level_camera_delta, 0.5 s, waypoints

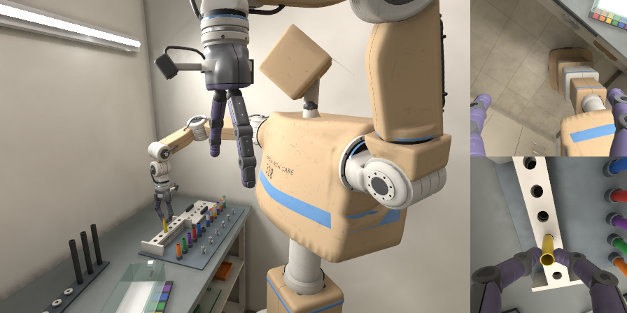R -313 532 973, -1 100 0, 82 1 -57, 10, tips 0 -15 145, 0 12 146. L -11 92 336, 0 100 0, -33 0 94, 126, tips 0 75 146, 0 -74 147. Base. Camera 646, 0 25 97, 100 1 0

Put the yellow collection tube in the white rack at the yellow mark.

R500536500500500500490t500515494i500478489 L500500500500500500500 B500500500
